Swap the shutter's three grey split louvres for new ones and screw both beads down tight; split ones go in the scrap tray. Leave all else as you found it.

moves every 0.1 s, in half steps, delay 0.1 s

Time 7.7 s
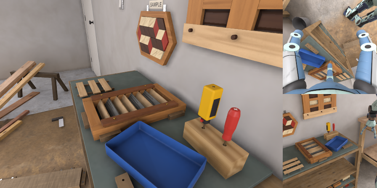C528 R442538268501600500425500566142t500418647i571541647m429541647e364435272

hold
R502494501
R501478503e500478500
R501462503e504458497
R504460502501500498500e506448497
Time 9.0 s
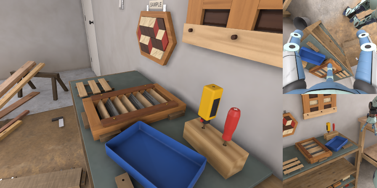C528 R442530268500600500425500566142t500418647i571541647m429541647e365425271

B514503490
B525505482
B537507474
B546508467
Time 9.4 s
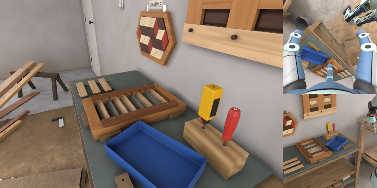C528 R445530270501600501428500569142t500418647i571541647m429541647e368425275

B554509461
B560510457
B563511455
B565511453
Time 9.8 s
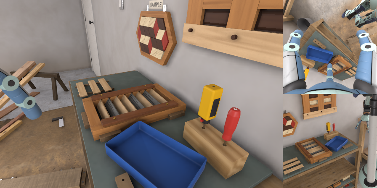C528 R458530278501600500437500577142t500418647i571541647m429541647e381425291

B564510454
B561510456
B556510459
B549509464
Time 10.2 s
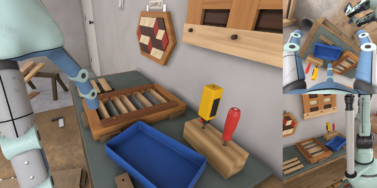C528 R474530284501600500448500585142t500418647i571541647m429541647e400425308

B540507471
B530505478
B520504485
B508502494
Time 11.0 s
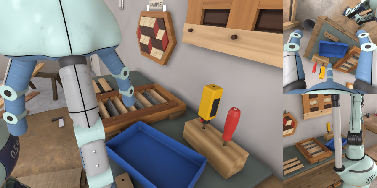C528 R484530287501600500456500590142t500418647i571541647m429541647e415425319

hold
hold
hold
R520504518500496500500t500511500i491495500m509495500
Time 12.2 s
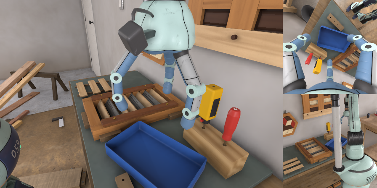C528 R509535312500600499440500580101t500438647i549528647m451528647e431432323

R572516567501486498500t500508500i496498500m504498500
R571516566501484498500t500508500i496498500m504498500
R571514569500484500500t500508500m503498500
R571514569500486500500t500497500m502499500
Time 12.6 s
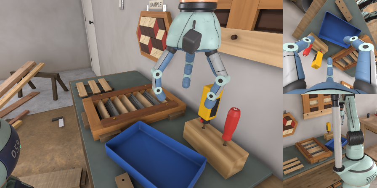C528 R525538327500600499431500572084t500448647i542524647m458524647e443440327

R570514568501486498500t500506499i488493498m513493498
R571514569501486498500t500505500i499499500m501499500
R571514569501484498500t500512499i489494498m511494498
R572516567501484498500t500502500i505503500m495503500
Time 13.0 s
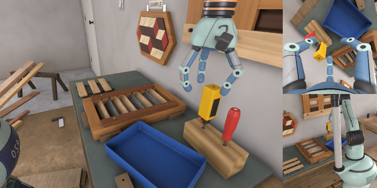C528 R540541342500600499424500564070t500453646i536521646m464521646e455453333

R570514564501486498500
R558512552500490500500
R542508539501492498500i503502501
R522504522
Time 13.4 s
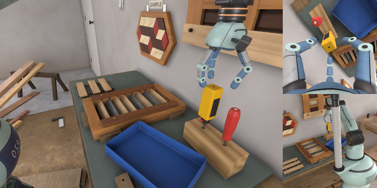C528 R553544355499600499418500557075t500454646i539523646m461523646e467472340

hold
hold
R501498498500500500500
hold
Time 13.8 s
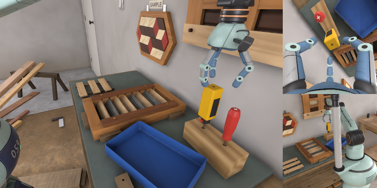C528 R555544357500600499417501556076t500454646i540523647m460523646e469477341

hold
R500500500
hold
R500504500
R495526502501500498500
R489550503
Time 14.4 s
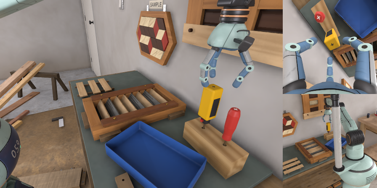C528 R555545357500600499417500556076t500454646i540523647m460523646e470478341

R489568503
R496578500
R500574500
R502554501
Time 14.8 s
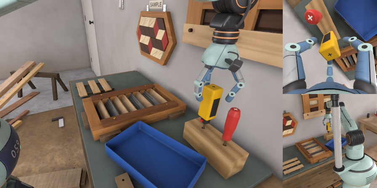C528 R553559357501600500417501556076t500454646i540523647m460523646e469478342

R500530500
hold
hold
hold
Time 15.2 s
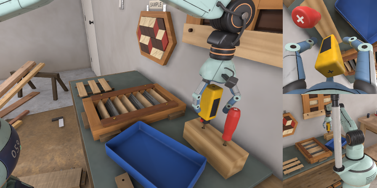C528 R553566357501600500417501556076t500454646i540523647m460523646e471480342

hold
Rt500505501i496497500m504497501
hold
Rt500505500i496497499
Rt500506500i495497500m505498500
Rt500506500i495498500m505498500
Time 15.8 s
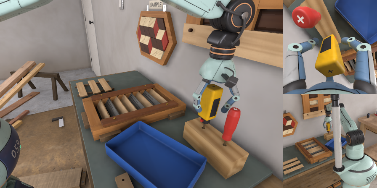C528 R553566357501600500417501556067t500459647i537521647m464521647e470480342

Rt500506500i496498500m505497500
Rt500506500i495498500m505497500
Rt500506500i496497500m505497500
Rt500506500i496497500m505497500
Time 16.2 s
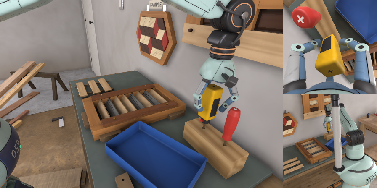C528 R553566357501600500417501556055t500466647i532518647m469518647e470480342

Rt500506500i496497500m505497500
Rt500501500i496498500m500500499
Rt500500499i495498500
Rt500508497i493496497m509494496
Rt500520492i481489491m523486490
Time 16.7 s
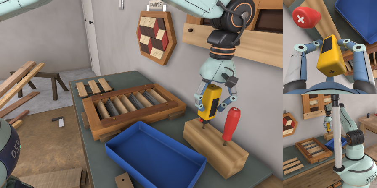C528 R553566357501600500417501556047t500470647i527515647m471518647e470480342

Rt500529487i471483482m534480481
Rt500529486i469482481m536478479
R499484502m534477479
R499460502
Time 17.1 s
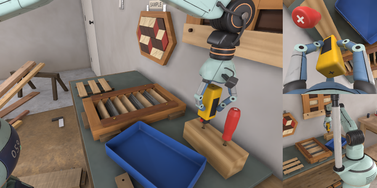C528 R554566357501600500417501556041t500473646i525514645m474518646e470480342

R500430500
R498406499
R489412517500506500500
R474442547500520500500
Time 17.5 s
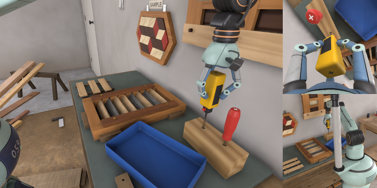C528 R553553358501600500417501556041t500473646i525513645m474517646e468475342

R461474575500530500500i469484481m532476479
R453494589500536500500
R451506589501538503500
R450510591501538503500
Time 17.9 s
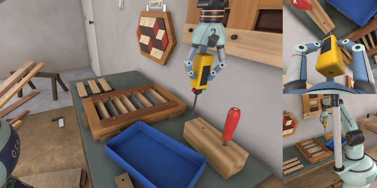C528 R546545372501600500430501571041t500473646i524514645m474517646e463467348

R451510592500538500500
R450510591500538500500
R456510581500534500500i469484482m532475479
R465514563500526500500
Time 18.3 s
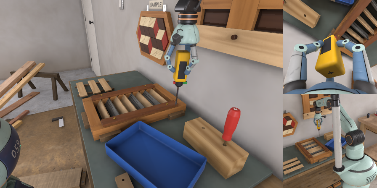C528 R535548391501600499453501588041t500473646i524514645m474517646e457464357

R480514539502516501500
hold
R499500502
hold
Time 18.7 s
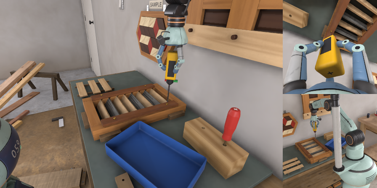C528 R530551401500600500465500594041t500473646i523514645m473516646e455465362

hold
Ri471483483
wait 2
R496504500501500498500
R493510501503500495500
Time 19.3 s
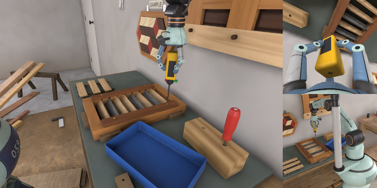C528 R530551401500600500465500594041t500473646i523514645m473516646e455465361

R495510502
R497508501
R500512500
R500516500
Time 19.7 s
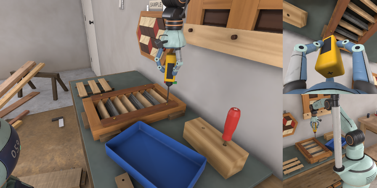C528 R529553401502600501465500594041t500473646i523514645m473516646e454463361

R498516499
R498520499
Rt499528486i473483484
Ri471482482m535480479
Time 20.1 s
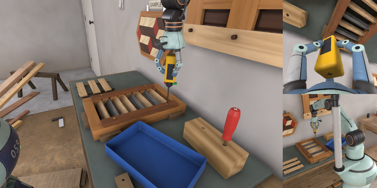C528 R529554401503600502465500594041t500473646i522514645m472516646e455463361

hold
hold
R499518502
hold
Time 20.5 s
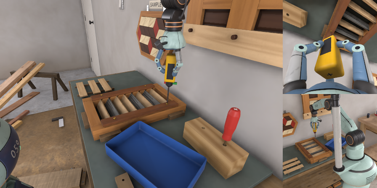C528 R529554401503600502465500594041t500473646i522514644m473516646e454463361

hold
R498518499
hold
hold
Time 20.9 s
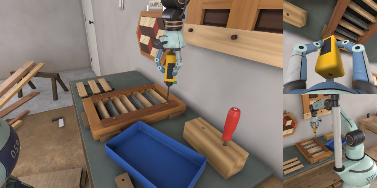C528 R529553401503600502465500594041t500473646i522514644m473516646e454463361

R500518500
hold
hold
R498520499
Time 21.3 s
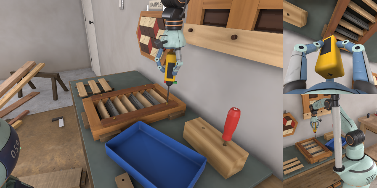C528 R529553401503600502465500594041t500473646i522514644m473516646e454463361

R498520499
hold
R500520500
hold
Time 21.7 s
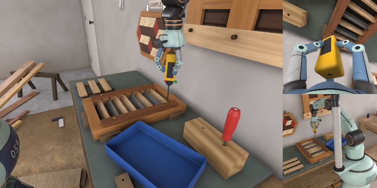C528 R529552401504600502465500594041t500473646i522514644m473516646e454463361

R497520501
hold
R500520500
hold
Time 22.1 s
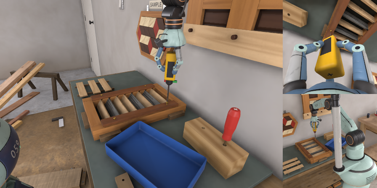C528 R529552401504600502465500594041t500473646i522514644m473516646e454462361

hold
R498520499
hold
hold
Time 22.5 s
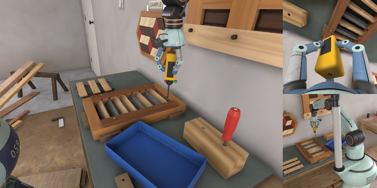C528 R529552401503600502465500594041t500473646i523514644m473517646e454463361

hold
hold
hold
hold
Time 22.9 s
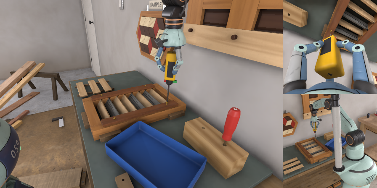C528 R529552401503600502465500594041t500473646i523514644m473517646e454462361

hold
hold
hold
hold
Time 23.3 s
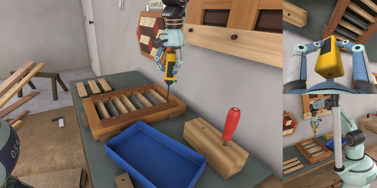C528 R529552401503600502465500594041t500473646i523514644m473517646e454462361

hold
hold
R498512499
R498504499500500500500
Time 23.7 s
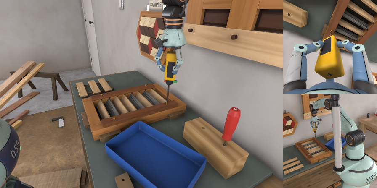C528 R529552401503600502465500594041t500473646i523514644m473517646e454462361

R498494499
R500486500
R500480500
R498480504
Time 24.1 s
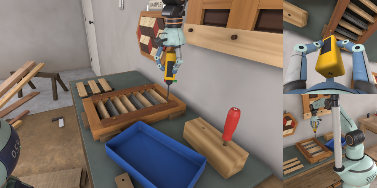C528 R529551401503600502465500594041t500473646i523514645m473517646e453461361

R488488521500508500500
R479496543500518500500
R469500565500528500500
R463502580500534500500
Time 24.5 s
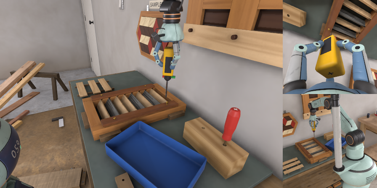C528 R526548405503600501471500596041t500473646i523514645m473517646e452461363

R460502585500536500500
R459502587500536500500
R459500587500536500500
R459500587500536500500
